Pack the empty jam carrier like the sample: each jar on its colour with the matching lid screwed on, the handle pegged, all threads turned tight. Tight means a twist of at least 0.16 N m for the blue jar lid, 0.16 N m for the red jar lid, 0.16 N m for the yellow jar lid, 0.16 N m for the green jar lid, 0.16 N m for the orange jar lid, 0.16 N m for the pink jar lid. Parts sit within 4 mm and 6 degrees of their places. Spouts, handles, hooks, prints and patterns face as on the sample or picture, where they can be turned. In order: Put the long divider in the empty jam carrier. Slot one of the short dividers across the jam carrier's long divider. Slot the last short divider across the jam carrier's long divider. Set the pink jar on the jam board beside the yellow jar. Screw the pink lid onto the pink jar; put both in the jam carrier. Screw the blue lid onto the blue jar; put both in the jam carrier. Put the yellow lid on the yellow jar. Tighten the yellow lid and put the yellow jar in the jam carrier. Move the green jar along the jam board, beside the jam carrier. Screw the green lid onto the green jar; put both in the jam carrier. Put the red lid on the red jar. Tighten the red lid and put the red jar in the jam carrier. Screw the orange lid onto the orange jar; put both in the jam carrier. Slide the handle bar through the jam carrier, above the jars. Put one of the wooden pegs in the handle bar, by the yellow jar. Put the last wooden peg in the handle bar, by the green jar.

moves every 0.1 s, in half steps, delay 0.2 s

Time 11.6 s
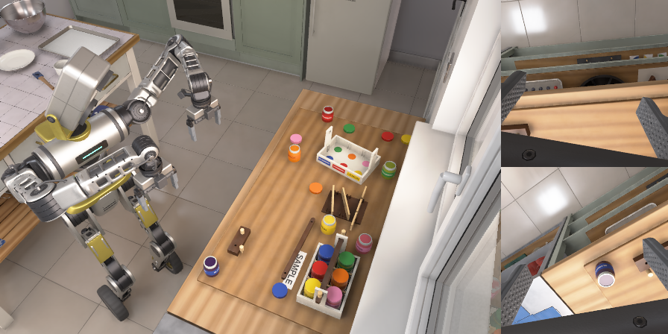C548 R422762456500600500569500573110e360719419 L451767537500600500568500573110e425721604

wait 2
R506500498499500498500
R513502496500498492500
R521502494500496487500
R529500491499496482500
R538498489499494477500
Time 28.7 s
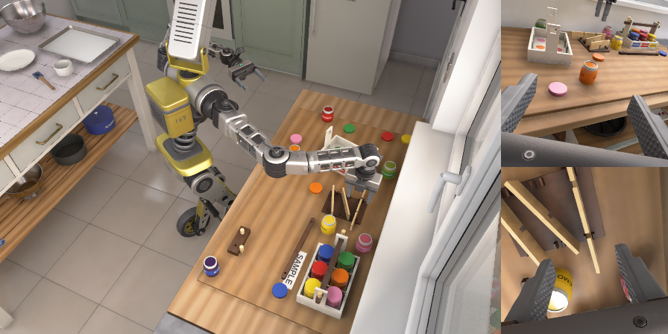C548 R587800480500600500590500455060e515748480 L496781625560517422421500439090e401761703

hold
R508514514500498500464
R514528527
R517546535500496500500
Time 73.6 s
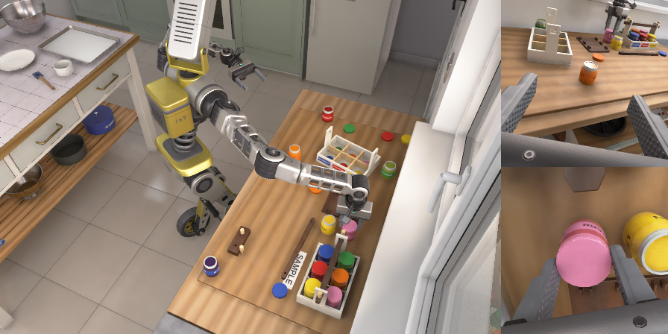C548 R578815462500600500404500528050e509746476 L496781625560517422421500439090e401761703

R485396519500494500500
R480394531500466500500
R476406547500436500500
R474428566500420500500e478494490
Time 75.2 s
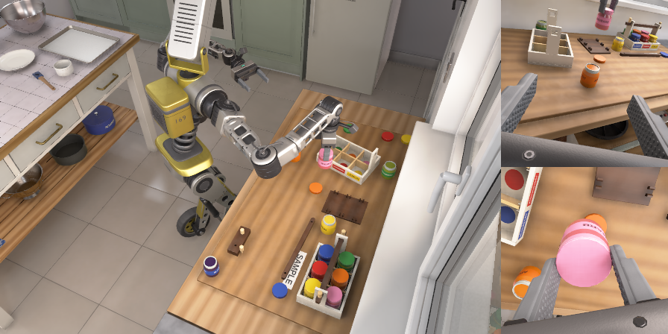C548 R560783519500600499495499400050e507744475 L499781623560517422421500439090e407762703

R489500603501416502500 L597528440500500500500
R492502605502416501500e568524565 L594536438500502500500
R494508604502416499500e561518572 L590546438
R496520599502416499500 L584556437500502500500
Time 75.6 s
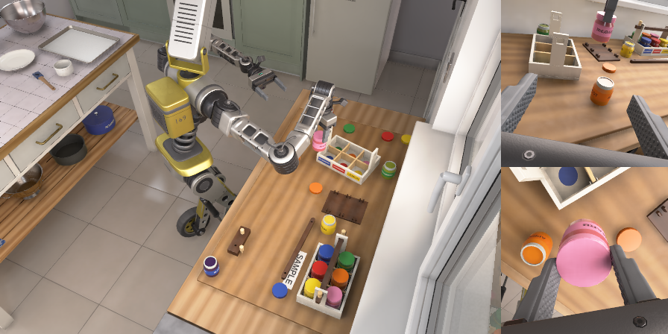C548 R557783545500600500563500422050e522750486 L521785610559517421420500440090e432765697

R497536595500416500500 L578566439
R499556580500416500500 L572572439
R502572562500418500500 L565576439500500500500
R503574539502428499500 L556570437
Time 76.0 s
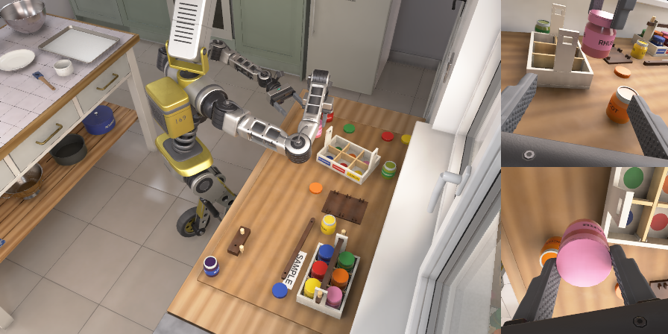C548 R556787567500600500597500476050e534755502 L540797596558517420419500441090e451776682

R505568517502442499500 L549560440
R504548505500460500500 L540544446502500499500
R502528501500474500500 L533528457
R502512499 L522516470
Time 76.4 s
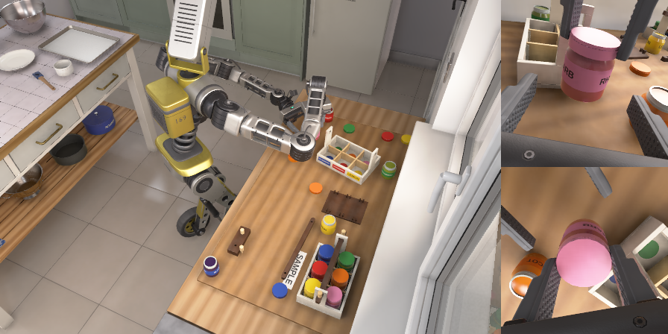C548 R556801577500600500597500525050e537761508 L551810584557517420419499442090e460788662

R501504498500498500500 L513508481500500500460
L506502492500500500460
L501500498500498500460
L499500498500500500460e503494503
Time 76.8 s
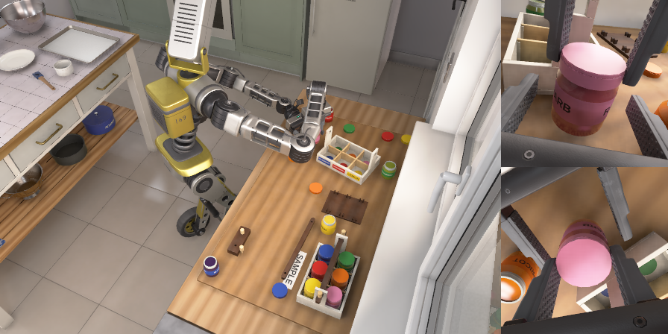C548 R557807577500600500591500540050e536763508 L558816575557517419418500442073e464790651

L498500499500500500490
L499500498500500500490
L499500498500500500490
hold
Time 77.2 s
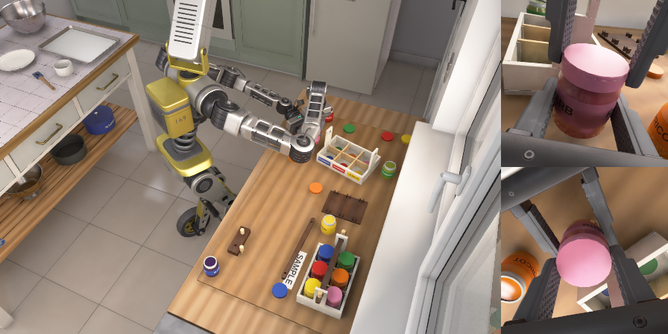C548 R557807577500600500591500540050e536763508 L558816575557517420419500442050e464790651

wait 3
R499498502502532499500
R499498502502564499500
R499498502500582500500
R499498502500590500500
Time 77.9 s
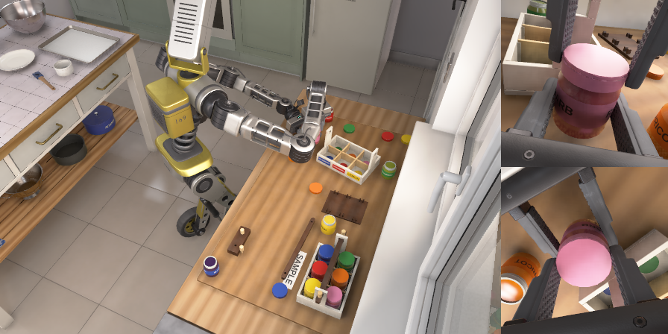C548 R557807577500600500593500538050e536763508 L558816575558517420419500442050e464790651

R499498502502594499500
R499498502502596499500
R499498504500596500500e501498502
R499498504500594500500
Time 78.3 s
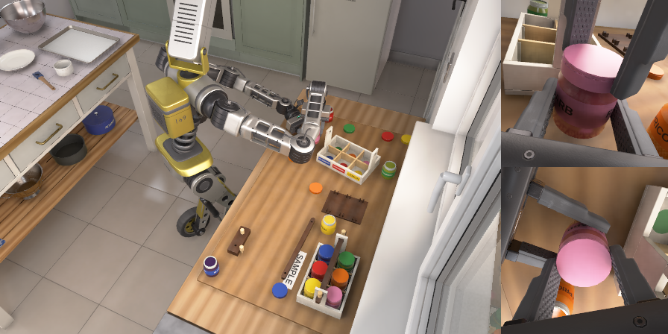C548 R556807577500600500595500468050e536764508 L558816575558517420419500442050e464790651

R501498504502594499500
R501498504502596499500
R501498504500596500500
R501498504500596500500 L497500497500502500500
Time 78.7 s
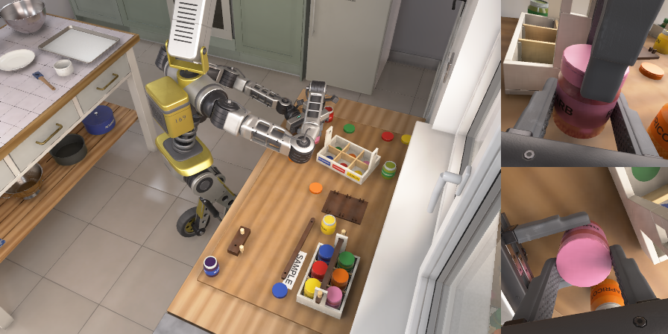C548 R556807577500600500558500419050e536764509 L558816575558517420419500441050e464789651

R501498504502594499500
R503498503501594498500
R503498503499588498500
R503498503500576500500
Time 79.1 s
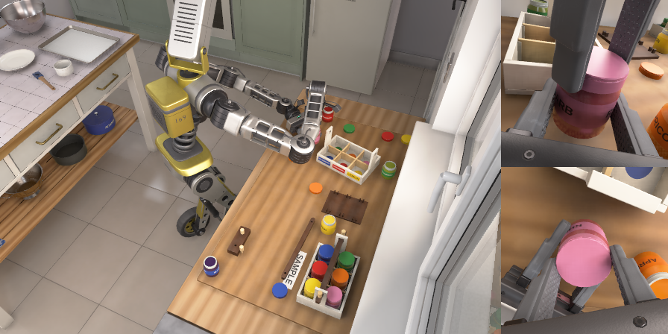C548 R556808577500600500482500402050e536765509 L558816575557517420419499442050e464789651

R503498503502548499500 L499500498
hold
R501498502502506499500
hold
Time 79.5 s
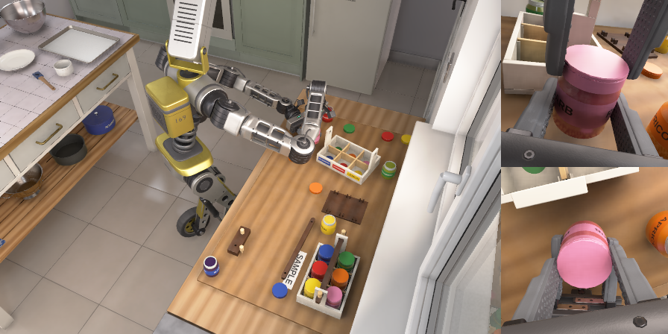C548 R557808578500600499436499423050e536766510 L558816575557517419418499442050e464789651

hold
L499500496502498499539
hold
hold
hold
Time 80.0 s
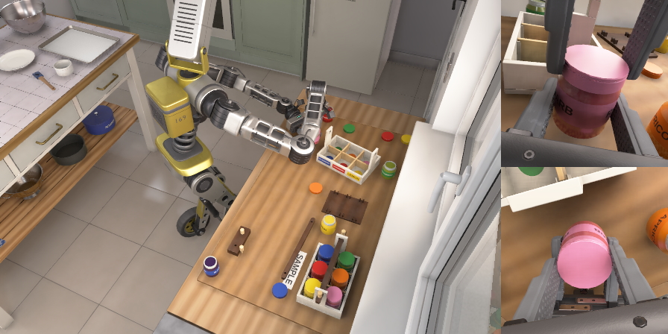C548 R557808578500600500435500424050e536766510 L558816575557517419418499443062e464789651

L499498504
L489494518
R500496500 L475486535
R500472500 L460466556
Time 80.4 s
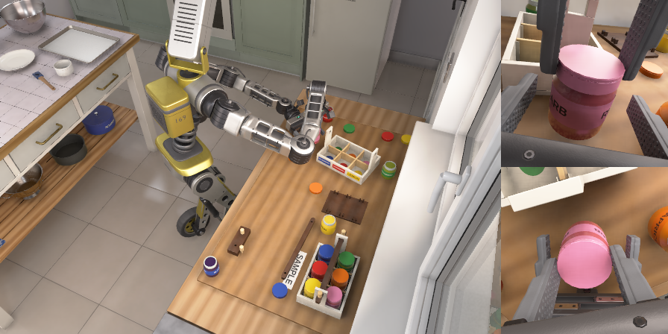C548 R557807578500600500434500425050e536766510 L558816575557518420419500442089e464789651

R500442500 L448444570
R501408498500508500500e513454509 L438430573
R509384495500518500500e514428506 L435424568498500501500
R528386483500540500500 L431426562498498501500
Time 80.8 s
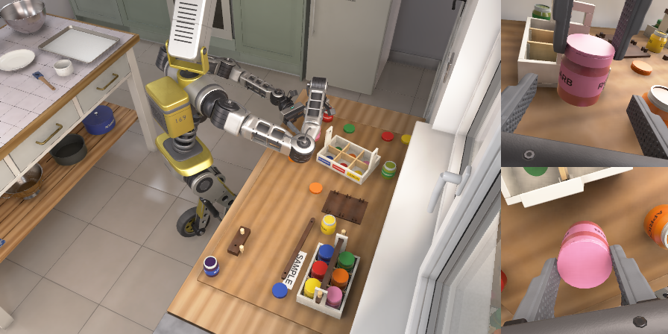C548 R557801578500600500434500425050e537764511 L550809586558518420419500441089e458785668

R548406471498562501500e501428498 L426430560e468466547
R575446457500572500500e496436487 L420438559500498500500e427444572
R598480444499574498500e494468487 L413446564e416438569
R609498438499572498500e500490500 L408458563e402458556
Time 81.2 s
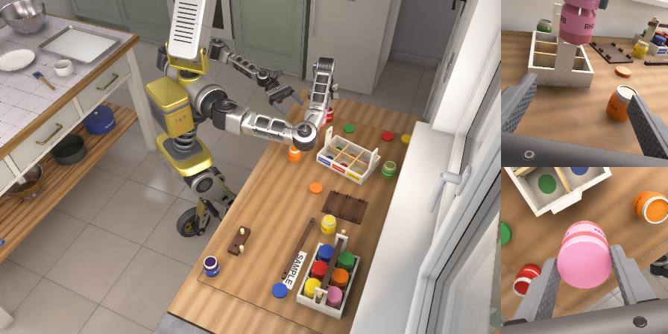C548 R561781575500600500419500441050e539749512 L537795599559517421420499440089e446773687

R611500438499572498500 L408470561499500498500e392476545
R609500438499572498500 L410478556e391486533
R606500441499570498500 L417486550
R595502447499562498500 L435492540
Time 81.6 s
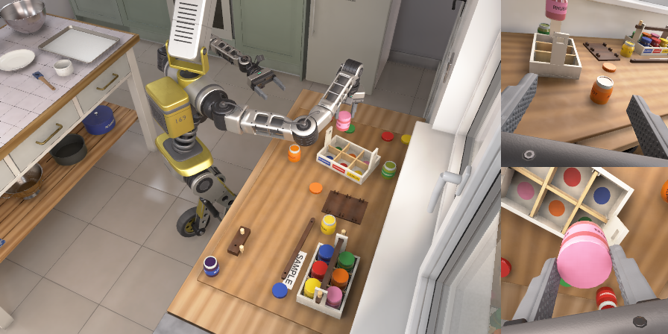C548 R585776561499600500400499500050e539745511 L515783614560517422421500439089e425763700

R579506456499552498500 L451498531
R554510471499536498500 L465500521
R531512485498520499500 L475500514
R513508494498508499500
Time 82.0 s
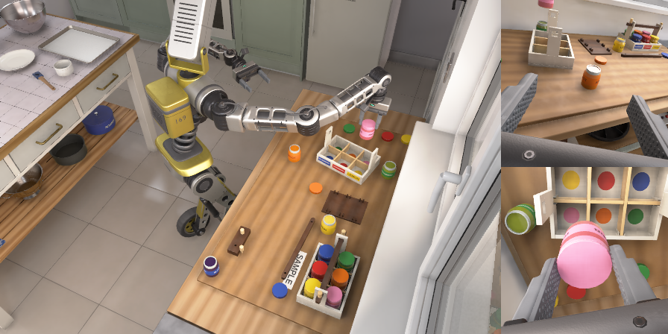C548 R605777549499600501411499546050e542742522 L500781623560517422421500439089e406762703

R504504499 L499500502
hold
hold
R499498502
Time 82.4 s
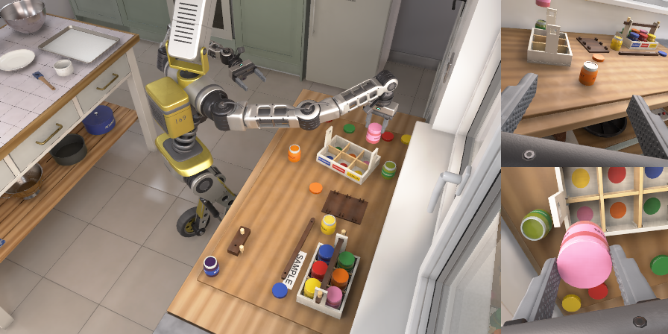C548 R609778547500600500416500555050e543741526 L497781625560517422421500439089e401762703

hold
R498512501
R496538499499502498500
R496568499
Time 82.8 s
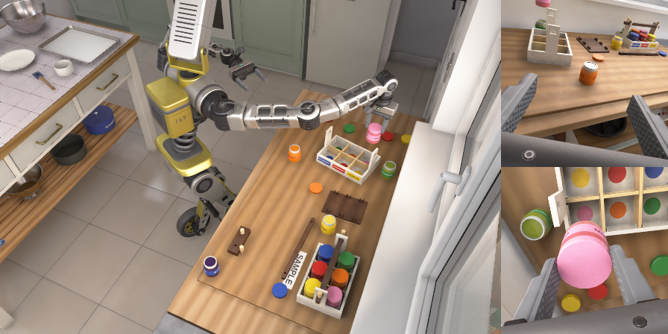C548 R609779547500600500416500555050e543741526 L497781625560517422421500439089e401762703

R498590499
R498596501
R498588501
R499572498
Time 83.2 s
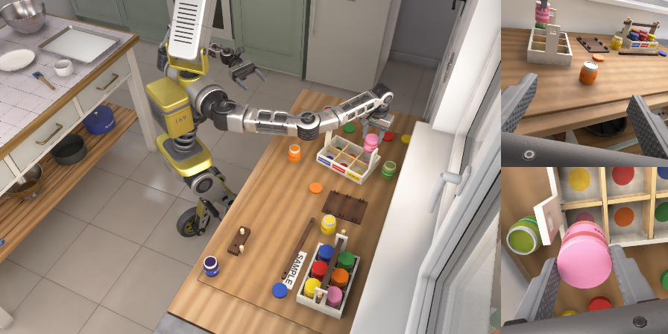C548 R609795547500600499417501555050e542748521 L497781625560517422420500439089e401762703

R500556500
R500540500
R500526500
R500514500
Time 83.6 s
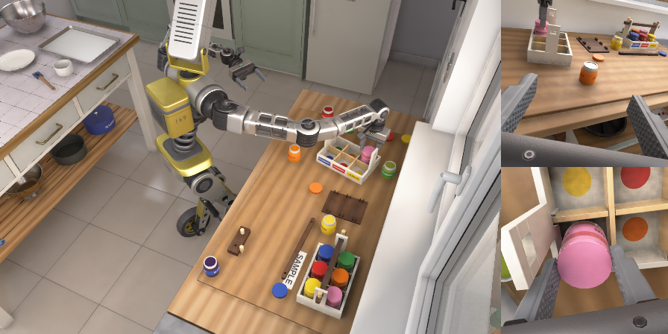C548 R609810547500600499417501555050e542755520 L497781625560517422421500439089e401762703

hold
hold
R498502501500500500510
R498502501500500500508
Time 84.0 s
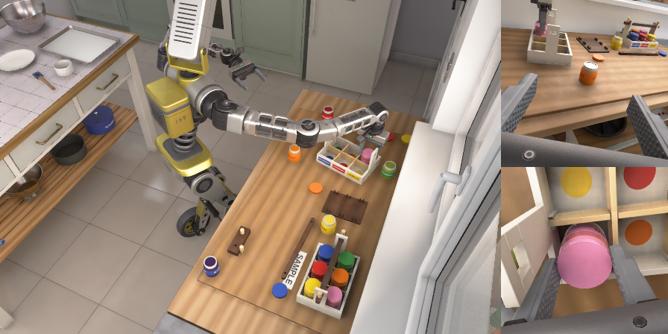C548 R609813547501600499417501555050e542757520 L497781625560517422421500439089e401762703

hold
hold
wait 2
R500482500
R496462501500498500500
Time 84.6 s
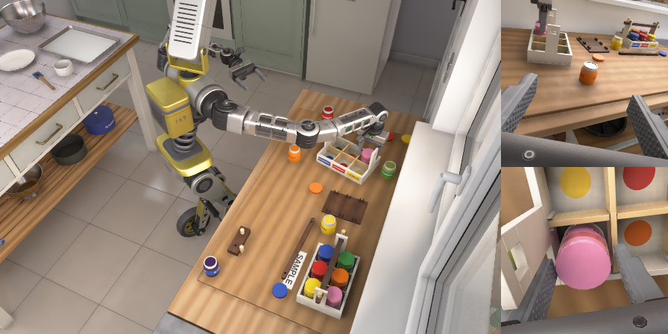C548 R608813547500600499417501555058e541757520 L497781625560517422421500439089e401762703

R476442509500486500500
R451428519500472500512
R434416518500460500500
R429412507501454502500
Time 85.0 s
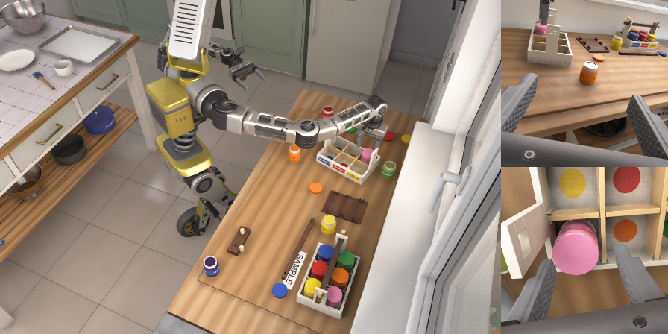C548 R605804549501600499413501549058e541754517 L497781625560517422420500439089e401762703

R450418471501452502500
R477432432501452502500
R511460403501454502500
R533486394501458502500
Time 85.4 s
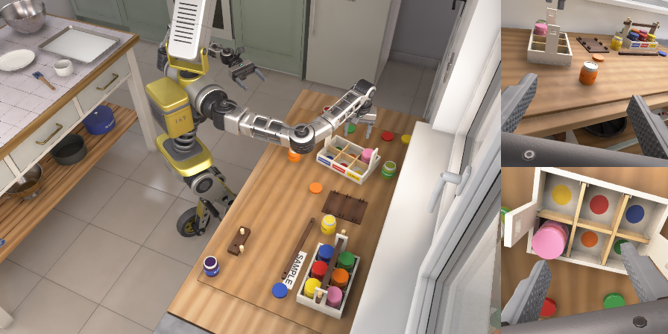C548 R593786546501600500401501517070e536749506 L497781625560517422420500439089e401762703

R540500404501474502500
R537502422
R528500448
R516500468
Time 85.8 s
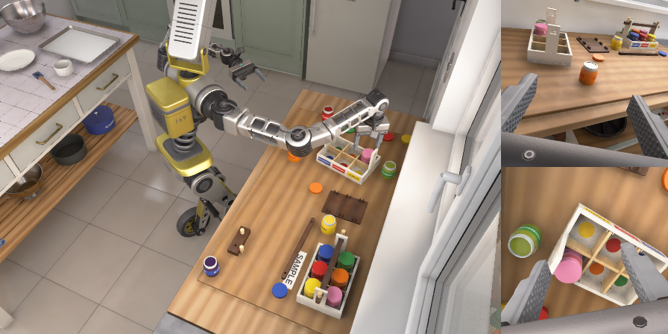C548 R599782524499600501400499492070e534747501 L497781625560517422420500439089e401762703

R506500486
R503500495
hold
hold
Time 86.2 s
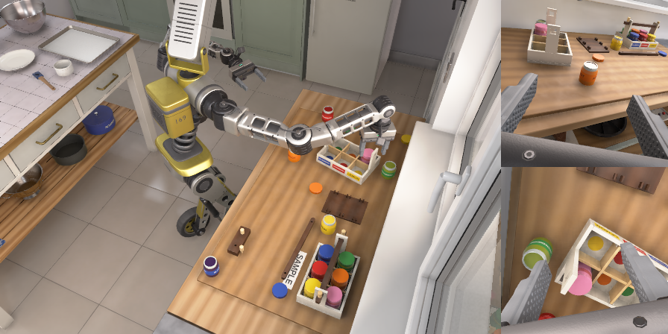C548 R602782518500600501400500492070e534746502 L497781625560517422421500439089e401762703

B500500499
B500500493
B500500482
B500500468
R499502496 B500500455
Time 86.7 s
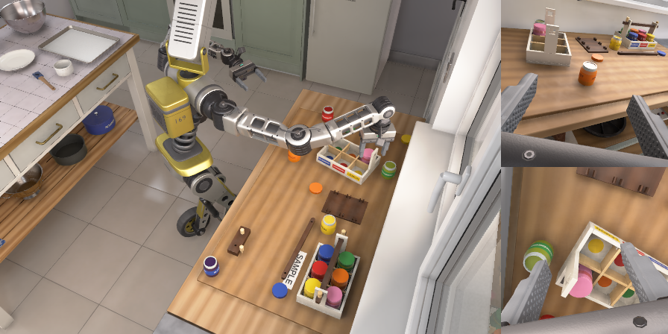C548 R601782516500600500400500494070e534746501 L497781624559517421420500441089e402762703

B500500445
R499500496 L499500498 B500500437
B500500431
B500500427
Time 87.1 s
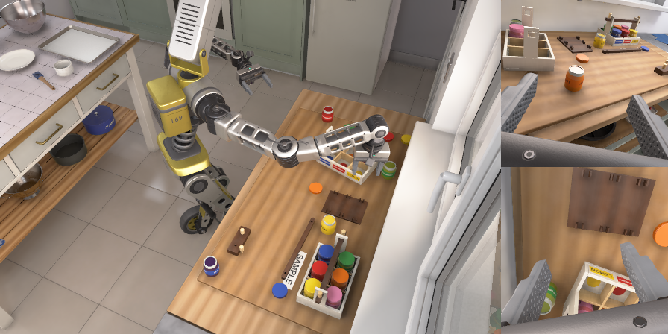C548 R590782491500600500400500508070e523747488 L503781613546517413412500453089e419762705

B500500426
B500500428
B500500432
B500500439
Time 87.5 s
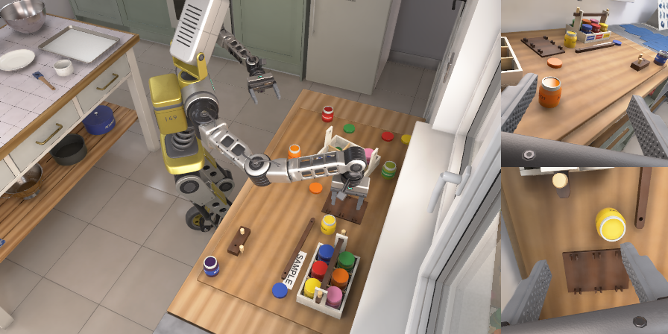C548 R570782460500600500404500527070e501747469 L509781598529517406404500471089e447762704

B500500448
R501500502 B500500458
B500500470
R501500502 B500500484
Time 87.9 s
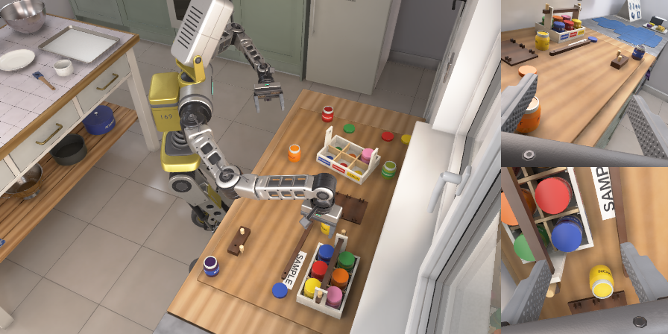C548 R546782436500600500411500545070e479747457 L511781582510517402401500490089e471762698

R503500503 L501500502
hold
L501500502
hold
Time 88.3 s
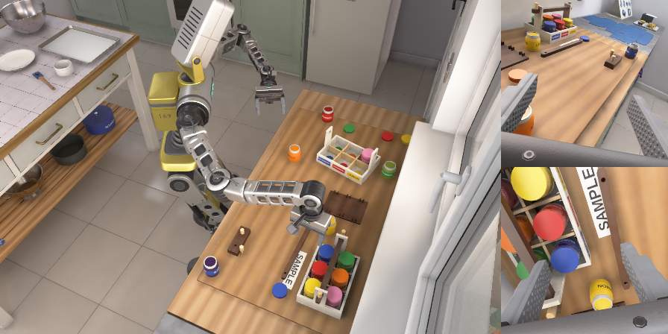C548 R537782429500600500414500550070e472747454 L511781577505517402400500495089e478762695

hold
R489512491500492500500
R475526478500482500500
R456546459500472500500
R445560448500462500500
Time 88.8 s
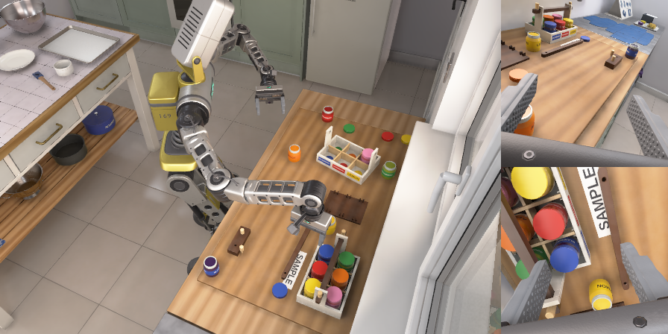C548 R537783429500600500413500549070e472747454 L511781577505517402400500495089e477762696

R439566443500458500500
R439562443500458500500
R448554451500464500500
R459544462500472500500
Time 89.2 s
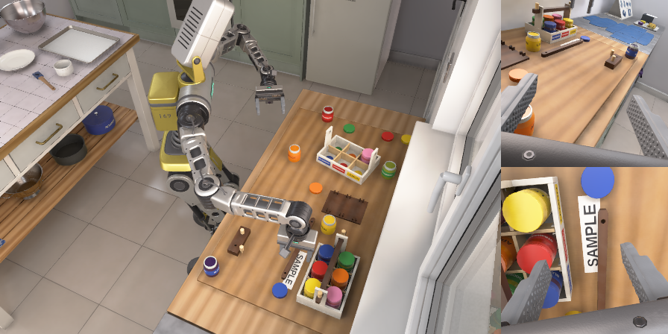C548 R526795418500600500403500524070e462750450 L511781577505517402400500495089e477762696

R472530475500480500500
R483516484499488498500
R491506492
R499502498500498500500
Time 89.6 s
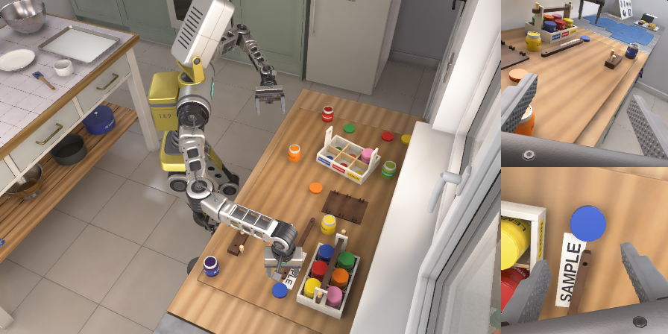C548 R516805410500600500400500501070e456751449 L511781577505517402400500495089e477762696

hold
hold
hold
hold
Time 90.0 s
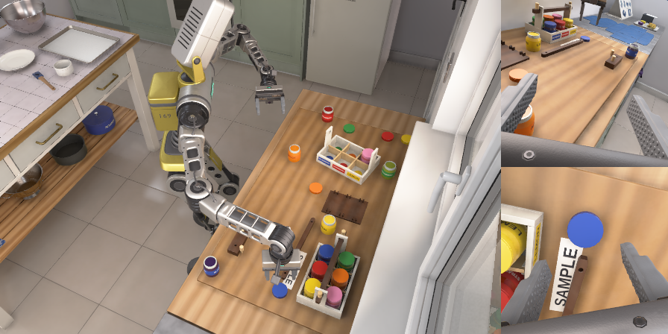C548 R515806409500600500400500499070e455751449 L511781577505517402400500495089e477762696

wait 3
R500524500500500500494
R498552499
R498568499
R498572501
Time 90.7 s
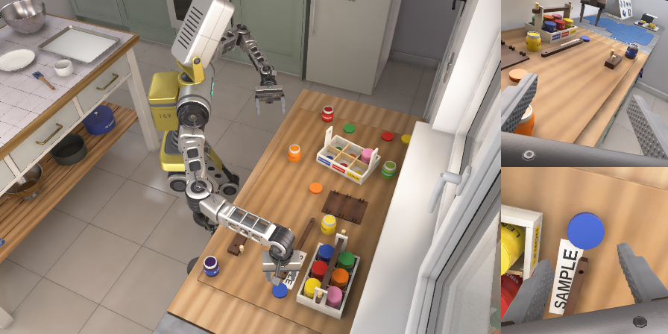C548 R515810409500600500400500499064e455751449 L511781577505517402400500495089e477762696

R498564501
R499550498
R500532500
R500518500
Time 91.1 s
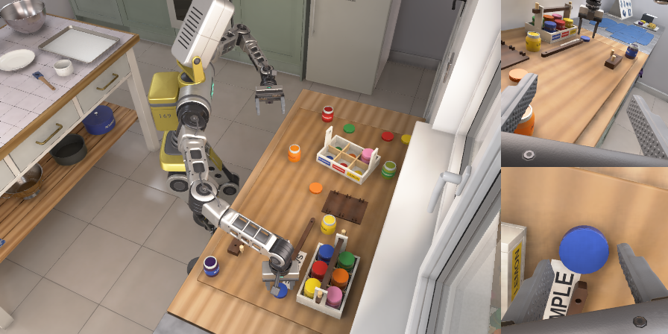C548 R515824409500600500400500499064e457755449 L511781577505517402400500495089e477762696

R500508500
hold
R500500500
R500500500500500500460
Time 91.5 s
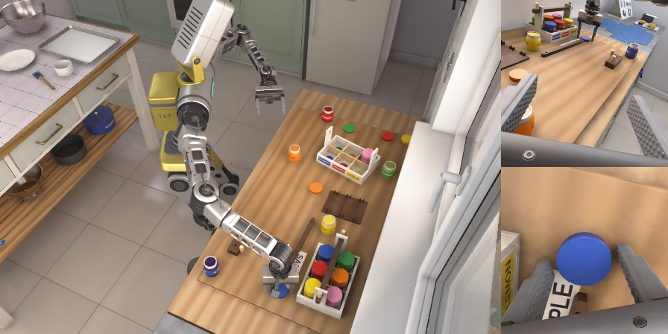C548 R515828409500600500400500499064e458756450 L511781577505517402400500495089e477762696

R500500500500500500460
R500500500500500500460
R500500500500500500490
R500500500500500500490
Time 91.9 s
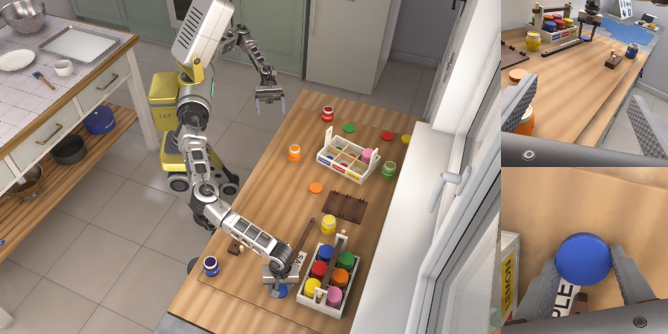C548 R515828409500600500400500499050e458756450 L511781577505517402400500495089e477762696

R500500500500500500490
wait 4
R500480500500494500500
R498458501500482500500
R494440502500452500500
R489428503500422500500
R475424507500406500500
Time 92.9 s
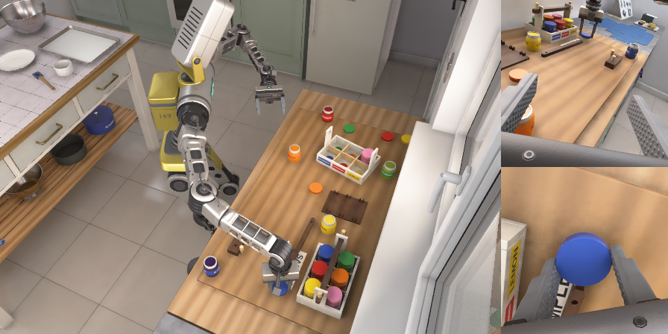C548 R515824409500600500400500492050e456755449 L511781577505517402400500495089e477762696

R460428512500402500500
R447438518502400499500
R437452521502400501500
R428466524501400502500e419484501
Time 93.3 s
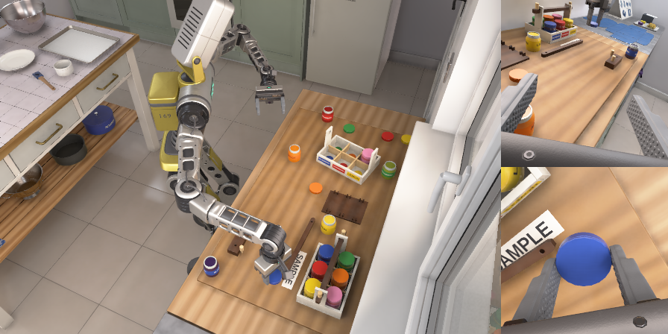C548 R508806411500600500433500426050e447750448 L511781577505517402400500495089e478762696

R422478525500400500500
R420488526502400499500
R420494526502400501500
R421498528501400502500
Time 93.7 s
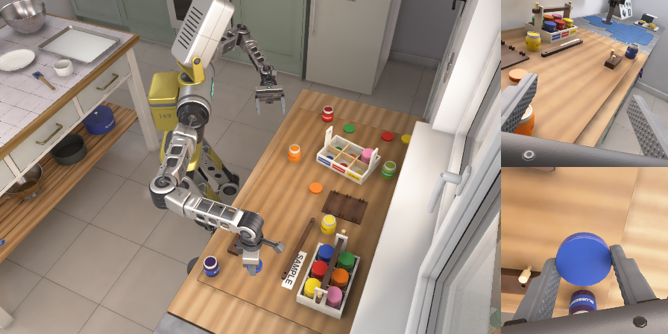C548 R492799416500600500502500400050e429745448 L511781577505517402400500495089e478762696

R419500528500400500500e419490530
R418500527502400499500e422498534
R422500525502404501500e429500536
R432500523501414502500e439498535
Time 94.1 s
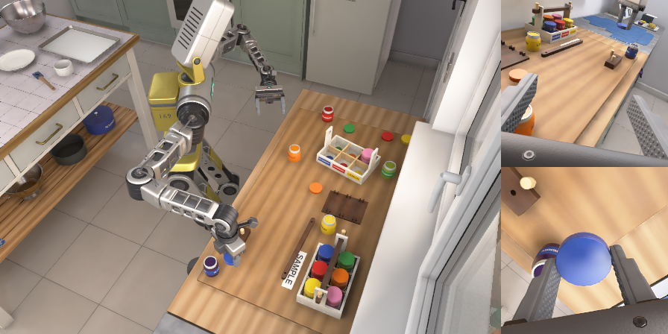C548 R474799422500600500571499429050e411742454 L511781577505517402400500495089e478762696

R441500520500428500500e453500531
R458500515500448500500e464500525
R476500509501468502500e481500514
R490500503501486502500
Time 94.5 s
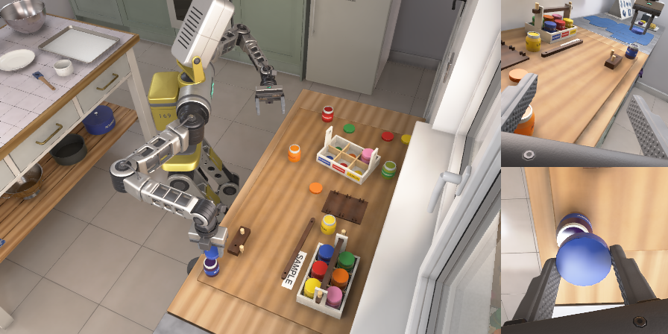C548 R460799427500600500598500481050e397741461 L511781577505517402400500495089e477762696

hold
hold
hold
R499508498500486500500
R499520496500470500500
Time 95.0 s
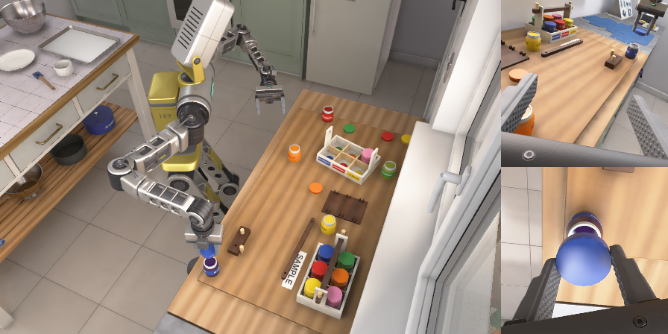C548 R458799428500600500600500491050e395742463 L511781577505517402400500495089e477762696

R501534496500462500500
R501542496500460500500
R499544496500470500500
R499540498499482498500e503512497
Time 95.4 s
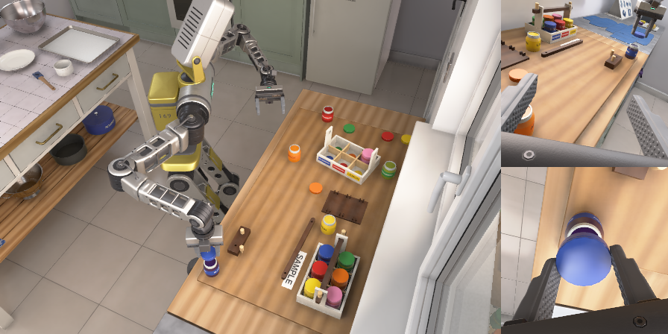C548 R458803427500600500600500510050e395742463 L511781577505517402400500495089e477762696

R500534500e501516498
R500526500
R500518500
R500512500
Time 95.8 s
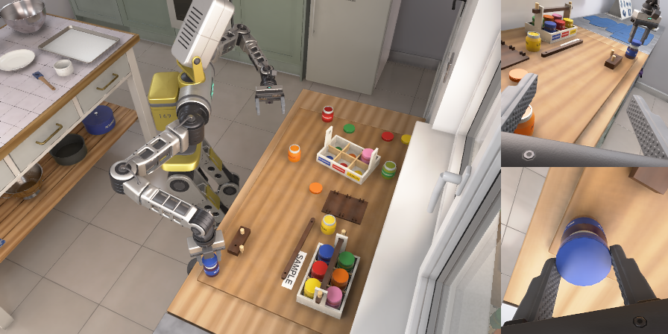C548 R458812427500600500597500526050e396745462 L511781577505517402400500495089e477762696

R500506500
hold
hold
R500504500500536500500
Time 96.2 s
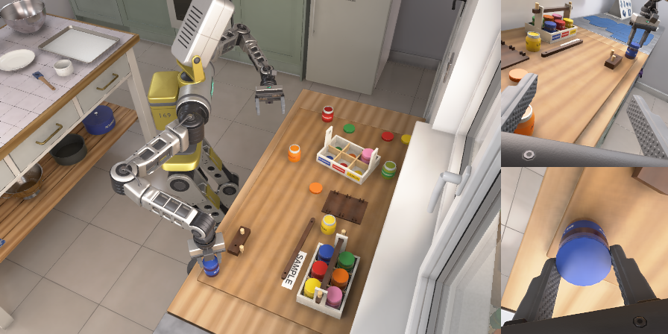C548 R458814427500600500597500525050e396745462 L511781577505517402400500495089e477762695

R498504501500572500500e502500499
R498504501500592500500
R498504501500600500500e500504500
R498504501500604500500
